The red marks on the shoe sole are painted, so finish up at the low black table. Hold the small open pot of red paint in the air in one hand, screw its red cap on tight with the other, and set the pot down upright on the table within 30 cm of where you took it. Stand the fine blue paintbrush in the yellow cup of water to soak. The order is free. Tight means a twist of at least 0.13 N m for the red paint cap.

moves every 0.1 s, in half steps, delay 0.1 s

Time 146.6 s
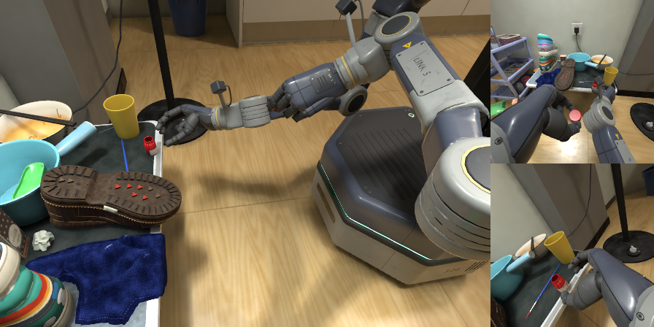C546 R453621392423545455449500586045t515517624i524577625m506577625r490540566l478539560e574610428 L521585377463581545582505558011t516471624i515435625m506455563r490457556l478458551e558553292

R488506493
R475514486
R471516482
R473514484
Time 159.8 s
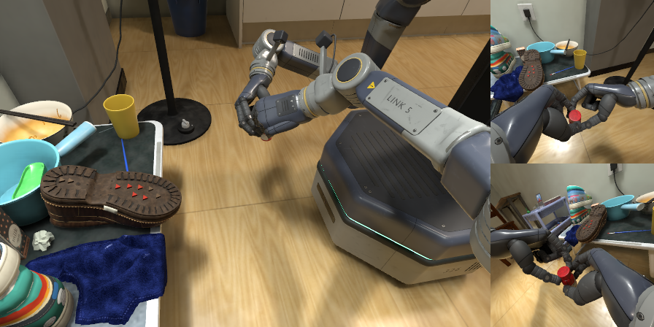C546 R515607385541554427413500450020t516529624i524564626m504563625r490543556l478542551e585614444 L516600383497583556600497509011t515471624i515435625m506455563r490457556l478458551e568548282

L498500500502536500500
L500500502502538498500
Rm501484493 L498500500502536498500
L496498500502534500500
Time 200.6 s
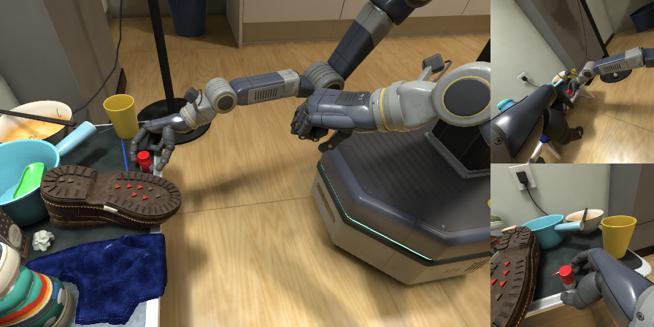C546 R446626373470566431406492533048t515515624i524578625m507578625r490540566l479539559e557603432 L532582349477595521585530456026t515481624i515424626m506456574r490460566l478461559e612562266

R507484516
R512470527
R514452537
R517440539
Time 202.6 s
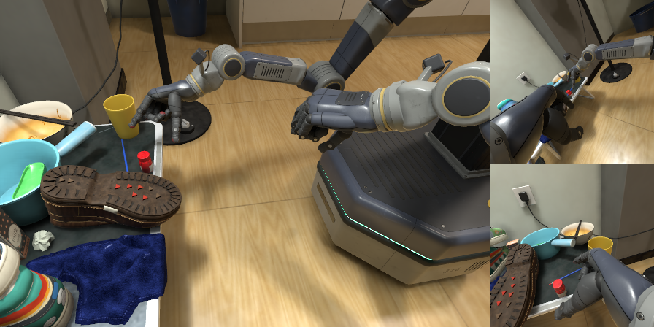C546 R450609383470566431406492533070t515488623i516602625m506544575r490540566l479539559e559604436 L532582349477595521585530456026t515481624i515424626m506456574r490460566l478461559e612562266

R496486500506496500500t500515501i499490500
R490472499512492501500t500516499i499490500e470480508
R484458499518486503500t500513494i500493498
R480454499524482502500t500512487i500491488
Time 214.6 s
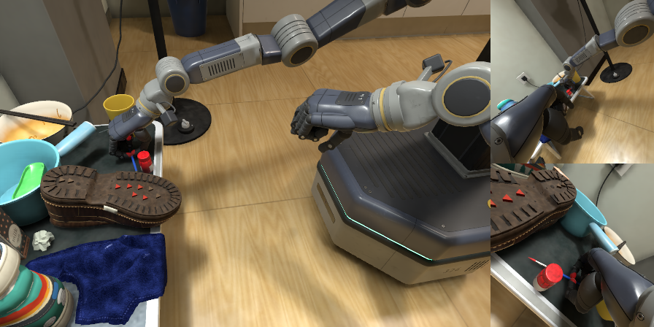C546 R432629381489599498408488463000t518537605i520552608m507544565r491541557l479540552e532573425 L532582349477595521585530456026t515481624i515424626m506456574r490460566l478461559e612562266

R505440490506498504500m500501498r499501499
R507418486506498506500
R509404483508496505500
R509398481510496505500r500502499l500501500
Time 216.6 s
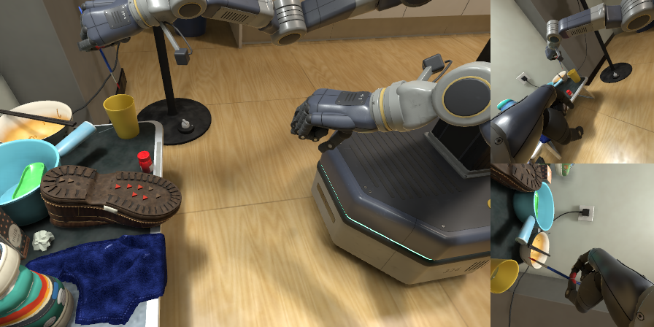C546 R421567405433551553433488427000t518537605i520552608m507545563r490543556l478542551e528568445 L532582349477595521585530456026t515481624i515424626m506456574r490460566l478461559e612562266

R485488543527490520500
R486522535521492517500
R492552525515496511500
R497558514508498505500
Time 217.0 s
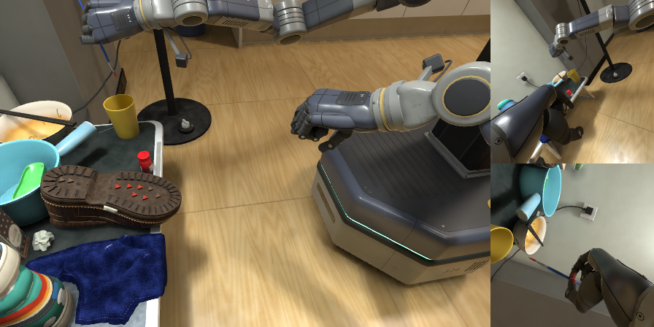C546 R418571413425534556438493422000t518537605i520552608m507545563r490543556l478542551e531573451 L532582349477595521585530456026t515481624i515424626m506456574r490460566l478461559e612562266

R500544506
R500522500
hold
hold
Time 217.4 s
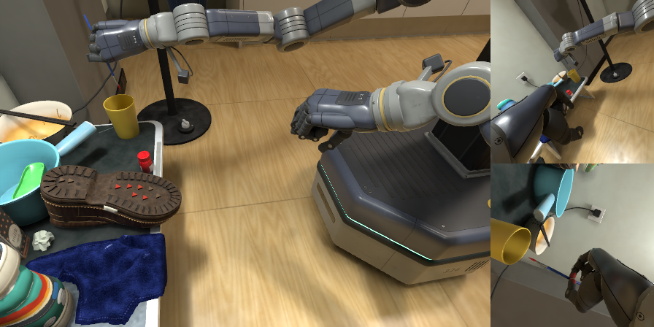C546 R418577414424532556439493421000t518537605i520552608m507545563r490543556l478542551e533576451 L532582349477595521585530456026t515481624i515424626m506456574r490460566l478461559e612562266

hold
R484506495506500504500
R469516490512502507500
R473532488514502505500
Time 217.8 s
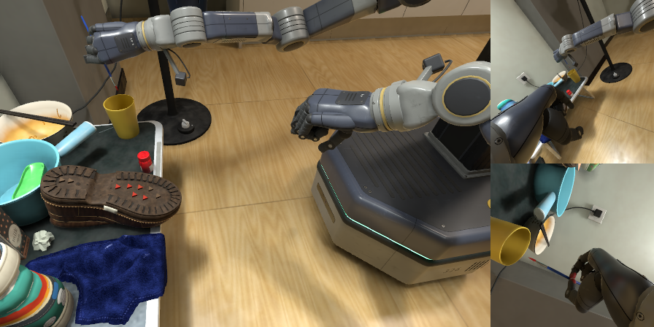C546 R414578413424528558438496421000t518537605i520552608m507545563r490543556l478542551e531574448 L532582349477595521585530456026t515481624i515424626m506456574r490460566l478461559e612562266

R485548489510502503500
R499560492506502504500e505512484
R510564493t501504499
R514562497
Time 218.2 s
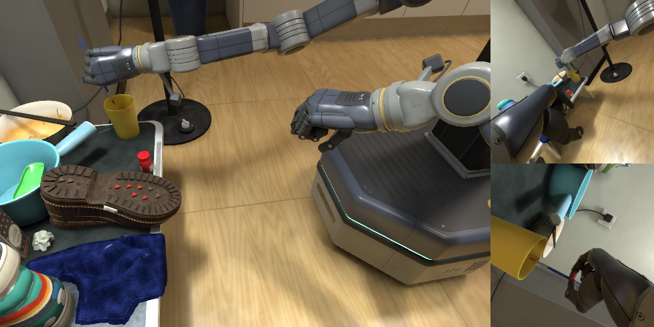C546 R413590411424523561437499422000t518537605i520552608m507545563r490543556l478542551e532576444 L532583349477595521585530456026t515481624i515424626m506456574r490460566l478461559e612562266

R514558495
R512546495
R508534497
R506526500
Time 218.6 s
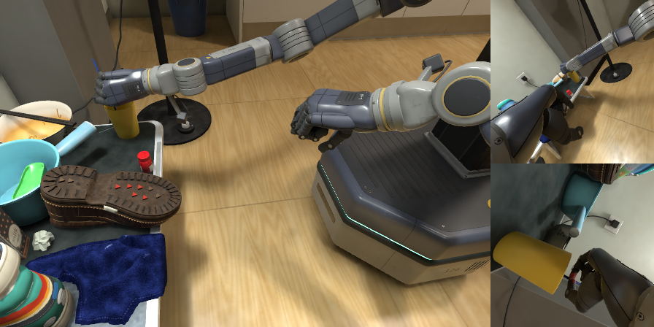C546 R415601410424523561437499422000t518537606i520552608m507545563r490543556l478542551e534580443 L532582349477595521585530456026t515481624i515424626m506456574r490460566l478461559e612562266

R506522500
R504512500
R502502500
hold
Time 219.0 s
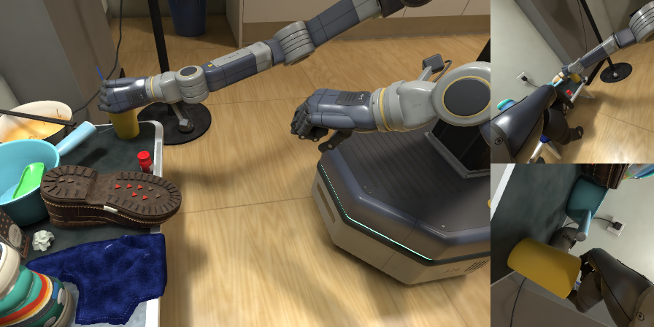C546 R416604410424523561437499422000t518537606i520552608m507545563r490543556l478542551e535581442 L532582349477595521585530456026t515481624i515424626m506456574r490460566l478461559e612562266

hold
Rt500502499i500497498
Rt499500500i500499500
Rt500498500i500502500
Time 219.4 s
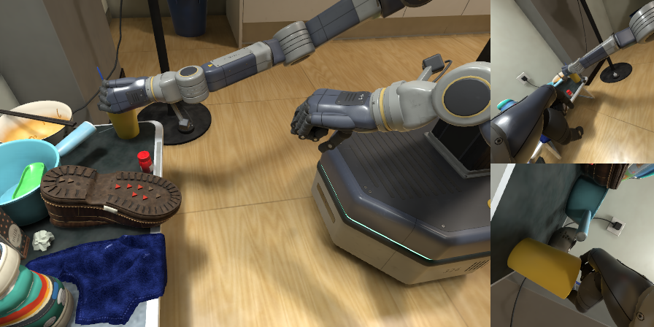C546 R416604410424523561437499422000t518537606i519552608m507545563r490543556l478542551e535581442 L532582349477595521585530456026t515481624i515424626m506456574r490460566l478461559e612562266

Rt500497500i500503500
Rt501496500i500505500
Rt500489500i499513500m500499505r500500503l500500502
Rt499490500i498515500m500498507r500499504l501498505
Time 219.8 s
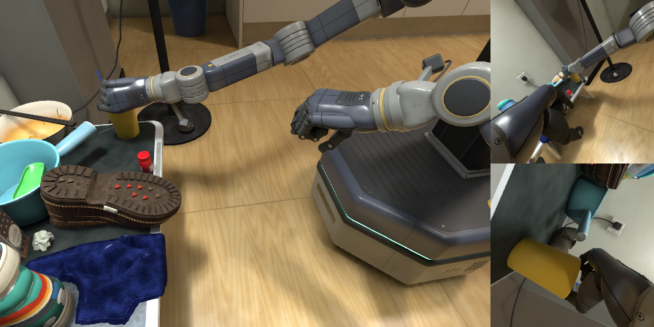C546 R416604410424523561437499422004t518532606i519558608m507544564r490543557l478542551e535581442 L532582349477595521585530456026t515481624i515424626m506456574r490460566l478461559e612562266

Rm500499507r500497507l501497505
Rm500500506r500499504l501498505
Rr500500503l500500503
R510494495m500501503r500500502l500500502
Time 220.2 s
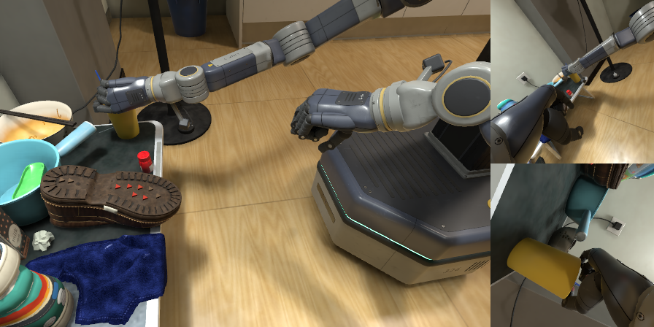C546 R416604410424523561437499422017t517525606i518569608m507543573r490541563l479540558e535581442 L532582349477595521585530456026t515481624i515424626m506456574r490460566l478461559e612562266

R523484484r500500502l500500502
R538472471
R556460460r500499501
R569452457r500499501
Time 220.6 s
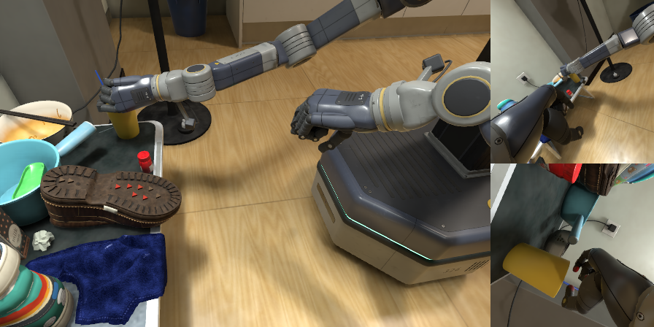C546 R424599403424523560438498422017t517525606i518570608m507544574r490541565l479540559e537585444 L532583349477595521585530456026t515481624i515424626m506456574r490460566l478461559e612562266

R580448463r500499501
R586444470e519520517
R591444476
R583448481
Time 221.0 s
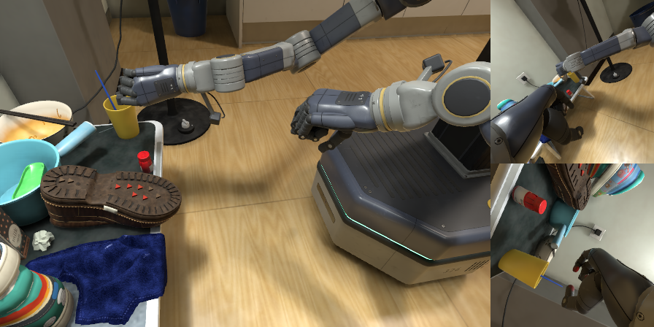C546 R442587396423523560438498422017t517525606i518570608m507544574r490540566l479540560e542590447 L532582349477595521585530456026t515481624i515424626m506456574r490460566l478461559e612562266

R569458485
R546470491
R522486495
hold
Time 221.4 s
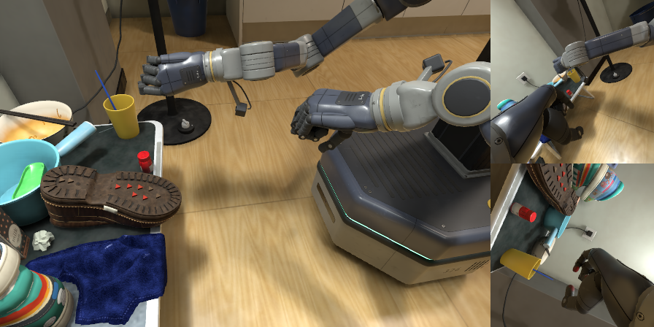C546 R452581394424523560438499422017t517525606i518570608m507544574r490540566l479540560e544592447 L532582349477595521585530456026t515481624i515424626m506456574r490460566l478461559e612562266

hold
hold
hold
hold
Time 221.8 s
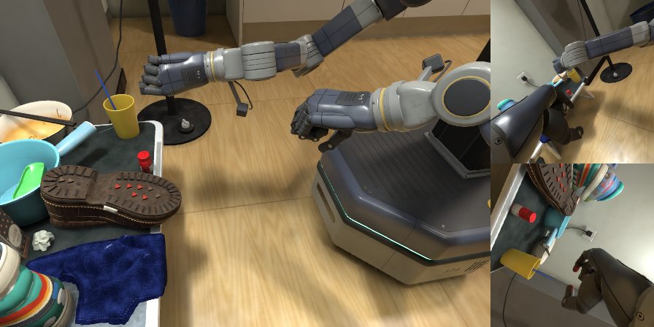C546 R452581394424523561437499422017t517525606i518570608m507544574r490540566l479540560e543592447 L532583349477595521585530456026t515481624i515424626m506456574r490460566l478461559e612562266

hold
hold
hold
hold
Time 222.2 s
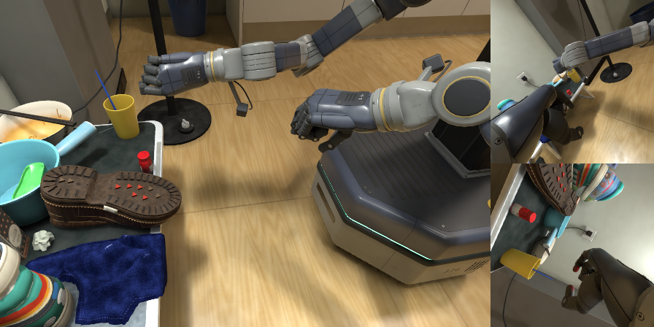C546 R452581394424523561437499422017t517525606i518570608m507544574r490540566l479540560e543592447 L532583349477595521585530456026t515481624i515424626m506456574r490460566l478461559e612562266

hold
hold
hold
hold
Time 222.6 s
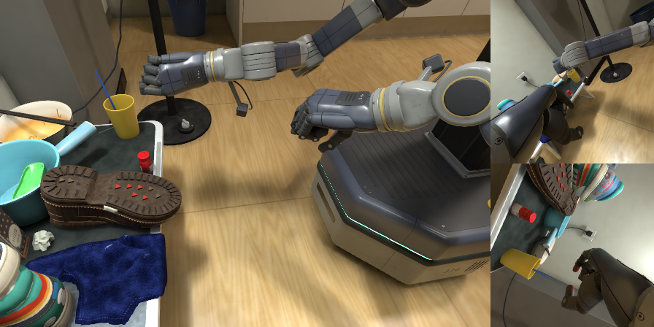C546 R452581394424523561437499422017t517525606i518570608m507544574r490540566l479540560e543592447 L532583349477595521585530456026t515481624i515424626m506456574r490460566l478461559e612562266

hold
hold
hold
hold
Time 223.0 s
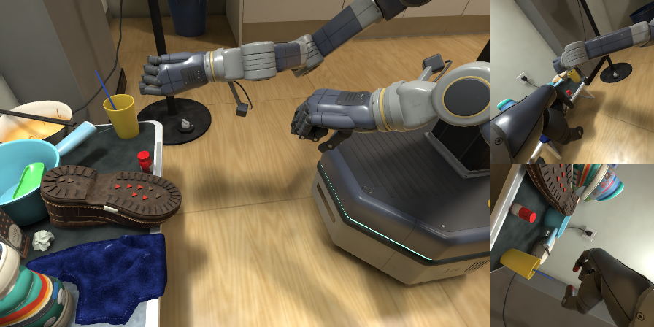C546 R452581394424523561437499422017t517525606i518570608m507544574r490540566l479540560e543592447 L532583349477595521585530456026t515481624i515424626m506456574r490460566l478461559e612562266

done
